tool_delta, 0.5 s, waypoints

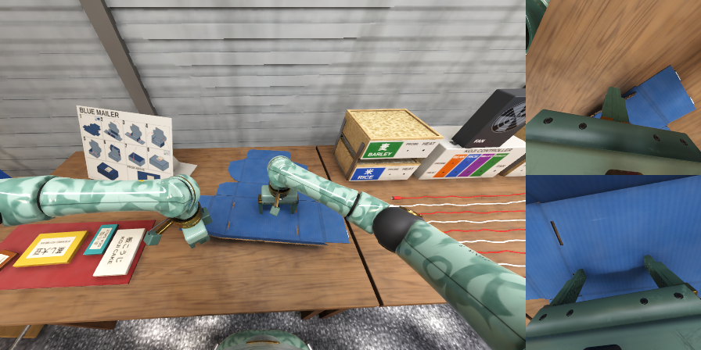R 52 552 355, 0 100 3, -100 0 -1, 103. L -180 501 224, 1 100 -1, -52 1 85, 0. Base. Head 0 46. Camera 566, 0 72 70, 100 0 0

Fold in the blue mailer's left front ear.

R502498511501500499501 L446548500500500459501 B500500500
